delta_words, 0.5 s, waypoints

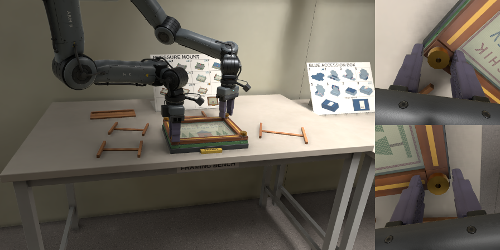R -36 421 955, 0 100 0, 23 0 -97, 38. L 181 420 1210, 0 100 0, -73 0 -69, 38. Base. Camera 485, 1 37 93, 100 -3 0

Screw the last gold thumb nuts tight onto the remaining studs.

R near 1 ccw 58 L right 1 near 1 ccw 58 B500500500
